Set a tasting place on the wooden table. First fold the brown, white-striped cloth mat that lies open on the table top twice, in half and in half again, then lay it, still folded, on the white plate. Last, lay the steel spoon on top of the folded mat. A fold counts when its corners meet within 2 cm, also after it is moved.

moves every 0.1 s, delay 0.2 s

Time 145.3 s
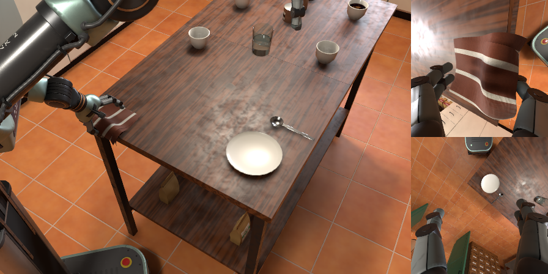C549 R531588411500600500478500598126t500425646i512574647m488574647e469555369 L415729472539585536450553431095t500558646i512445647m488446646e323642438

L499494496t500496500i500505500m500506500
L498497496t500496500i500505500m500506500
L498500497t500496500i500505500m500505500
L498501497t500496500i500505500m500505500
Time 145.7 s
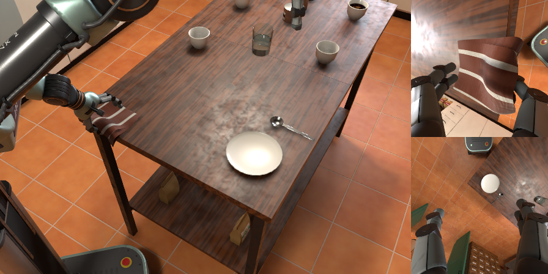C549 R531588411500600500478500598126t500425646i512574647m488574647e469555369 L415726470539585536450552431084t500554646i512452647m488454646e322641436

L498501497t500496500i500505500m500505500
L497501497t500495500i500505500m500505500
L497501497t500495500i500505500m500505500
L497501496t500495500i500505500m500505500
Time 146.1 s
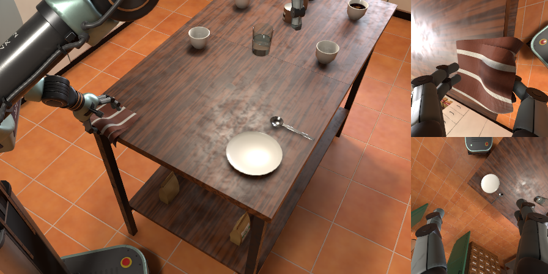C549 R531588411500600500478500598126t500425646i512574647m488574647e469555369 L414727470539585536450553431075t500550646i512456647m488459646e322641435

L498501496t500496500i500505500m500505500
L498501497t500495500i500505500m500505500
L498501497t500495500i500505500m500505500
L497501497t500495500i500505500m500505500
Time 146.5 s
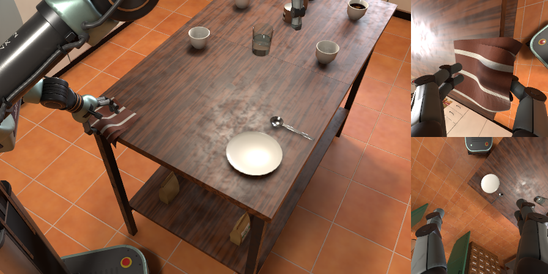C549 R531588411500600500478500598126t500425646i512574647m488574647e469555369 L414728468539585536450553431065t500545645i512462647m488464646e322640433

L497501497t500495500i500505500m500505500
L497501497t500495500i500505500m500505500
L497501497t500495500i500505500m500505500
L497501497t500495500i500505500m500505500
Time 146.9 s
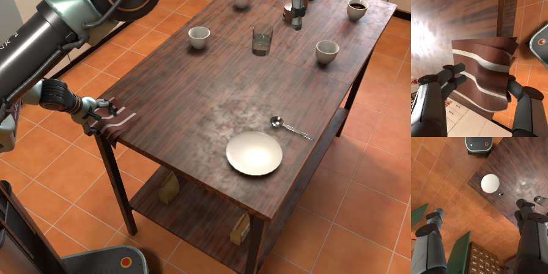C549 R531588411500600500478500598126t500425646i512574647m488574647e469555369 L413728467539585536450553431052t500538646i512468647m488470646e322640432

L498501497t500495500i500505500m500505500
L498501496t500495500i500505500m500505500
L498501496t500495500i500505500m500505500
L497501497t500495500i500505500m500505500
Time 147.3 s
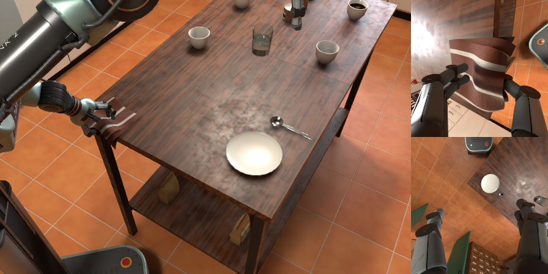C549 R531588411500600500478500598126t500425646i512574647m488574647e469555369 L412729467539585536450553431042t500533646i512473647m488475646e322640431

L497501497t500495500i500505500m500505500
L497501497t500495500i500505500m500505500
L498501497t500495500i500505500m500505500
L498501497t500495500i500505500m500505500
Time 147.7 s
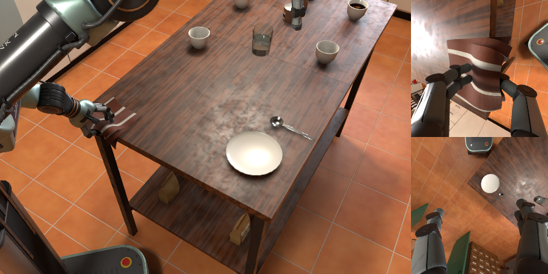C549 R531588411500600500478500598126t500425646i512574647m488574647e469555369 L411730465539585536450553431029t500527646i512479647m488481646e322639429

L498501497t500495500i500505500m500505500
L497501497t500495500i500505500m500505500
L497501497t500495500i500505500m500505500
L498501497t500495500i500505500m500505500
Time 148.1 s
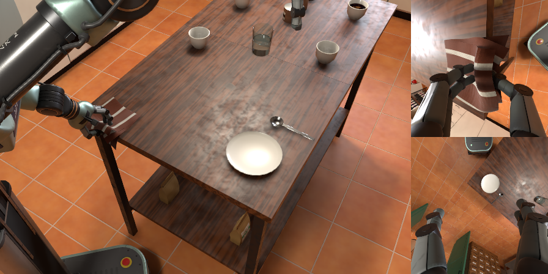C549 R531588411500600500478500598126t500425646i512574647m488574647e469555369 L411731465539585536450553431020t500522646i512484647m488486647e322639428

L498501497t500495500i500505500m500505500
L498501497t500495500i500506500m500505500
L498500498t500494500i500506500m500506500
L501494502t500494499i500506499m500507499
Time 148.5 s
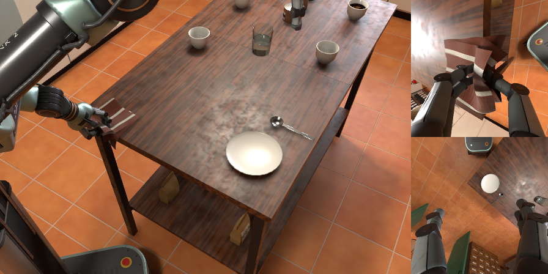C549 R531588411500600500478500598126t500425646i512574647m488574647e469555369 L410731464539585536450553431011t500517646i512489647m488489647e322639427

L504486506500500501500t500494499i500507499m500508498
L508479510t500494500i500506500m500508499
L509475512501500502500t500499499i500506499
L511473514501501502500t500495498i500505498m500505498
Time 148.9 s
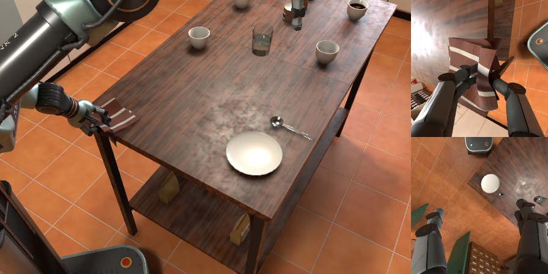C549 R531588411500600500478500598126t500425646i512574647m488574647e469555369 L412727466538585536449552431002t500513646i512494648m488494648e322638429

L514471514502503502500t500487495i500510495m500511495
L519468515505506503500t500480492i500514493m500514493
L523466515508508504500t500479491i500515493m500516492
L525465515509510504500
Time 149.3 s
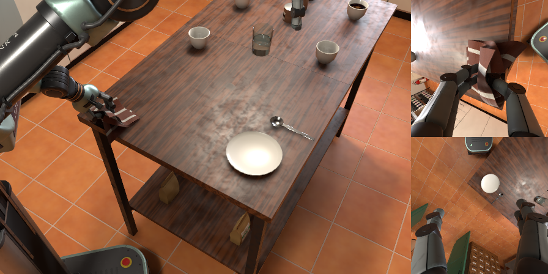C549 R531588411500600500478500598126t500425646i512574647m488574647e469555369 L418715472537585538444553436001t500513647i512495648m488495648e322640438

L525467514507510503500
L520475511501508502500
L513482508495506500500
L507488506491504499500
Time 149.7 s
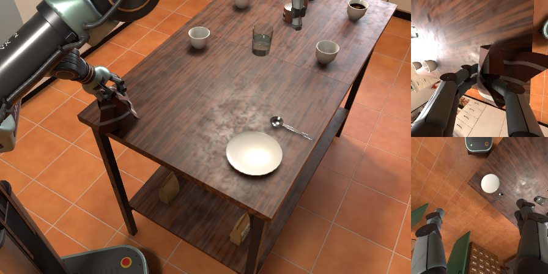C549 R531588411500600500478500598126t500425646i512574647m488574647e469555369 L428702478538584540434555448001t500512646i512495648m488495648e327645451

L505491505491503499500
L503494503493502499500
L501496500496501500500
hold
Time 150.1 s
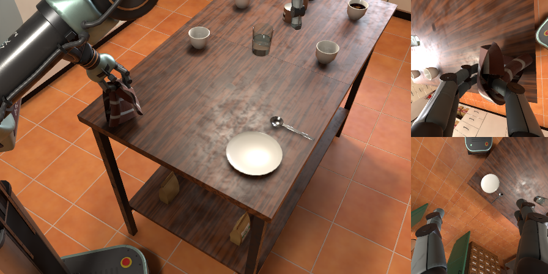C549 R531588412500600500478500598126t500425646i512574647m488574647e469555369 L431699480540587529432550445001t500512646i512495648m488495648e329638476

hold
hold
hold
hold
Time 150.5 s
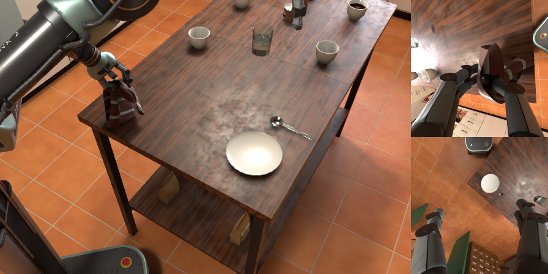C549 R531588411500600500478500598126t500425646i512574647m488574647e469555369 L431698480540588527432548445001t500512647i512495648m488495648e331634484

L500500501
hold
hold
hold
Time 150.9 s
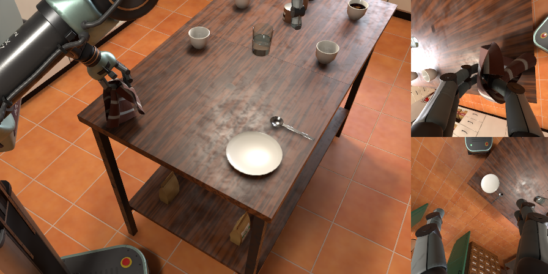C549 R531588412500600500478500598126t500425646i512574647m488574647e469555369 L431699480540588527432548445001t500512647i512495648m488495648e332634485

hold
hold
hold
hold
